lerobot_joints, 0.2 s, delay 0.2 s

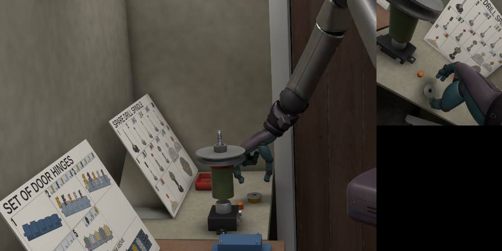R joints 12 39 4 105 68 29 -112, 554 22 70, 0 0 -100, 73 69 0, 53, tips 15 13 124, 24 80 125, 6 81 125, -10 40 66, -21 39 60. Torso joints 674. Base. Camera -562 1080 559, 78 -59 -21, -61 -79 -7
{"j1.pos": 12.5, "j2.pos": 39.2, "j3.pos": 4.1, "j4.pos": 105.0, "j5.pos": 67.7, "j6.pos": 28.9, "j7.pos": -112.3, "grip.pos": 55, "thumb_x.pos": 14.7, "thumb_y.pos": 12.8, "thumb_z.pos": 124.0, "index_x.pos": 24.0, "index_y.pos": 80.2, "index_z.pos": 125.1, "middle_x.pos": 6.4, "middle_y.pos": 80.6, "middle_z.pos": 124.9, "ring_x.pos": -9.8, "ring_y.pos": 40.3, "ring_z.pos": 65.9, "little_x.pos": -21.1, "little_y.pos": 38.9, "little_z.pos": 59.9, "t1.pos": 674.3, "forward.pos": 0.0, "left.pos": 0.0, "turn_left.pos": 0.0}

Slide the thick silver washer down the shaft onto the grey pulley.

{"j1.pos": 13.7, "j2.pos": 41.8, "j3.pos": 5.8, "j4.pos": 104.9, "j5.pos": 70.3, "j6.pos": 26.5, "j7.pos": -116.0, "grip.pos": 55, "thumb_x.pos": 14.7, "thumb_y.pos": 12.4, "thumb_z.pos": 124.0, "index_x.pos": 24.0, "index_y.pos": 80.5, "index_z.pos": 125.1, "middle_x.pos": 6.4, "middle_y.pos": 81.1, "middle_z.pos": 125.1, "ring_x.pos": -9.8, "ring_y.pos": 40.3, "ring_z.pos": 65.6, "little_x.pos": -20.8, "little_y.pos": 38.8, "little_z.pos": 59.9, "t1.pos": 674.3, "forward.pos": -0.1, "left.pos": 0.1, "turn_left.pos": 0.0}
